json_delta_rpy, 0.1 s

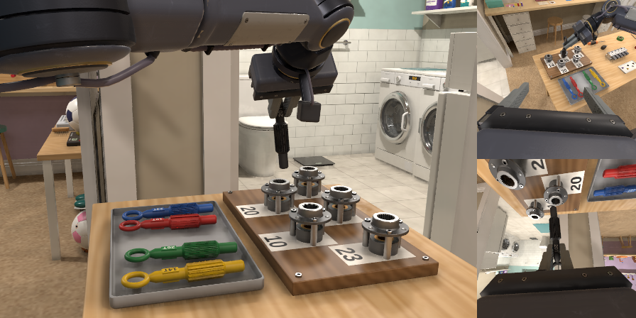R 664 34 188, 13 78 -61, -99 9 -9, 12. L 399 224 318, 70 -37 -62, -48 -88 -2, 110. Camera 409 -646 288, 26 93 -24, 96 -27 1

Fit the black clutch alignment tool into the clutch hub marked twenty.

{"right": {"position": {"x": 1.0, "y": 0.4, "z": -2.7}, "rotation": {"roll": 1.3, "pitch": 1.1, "yaw": -1.5}, "grip": 0.00}}
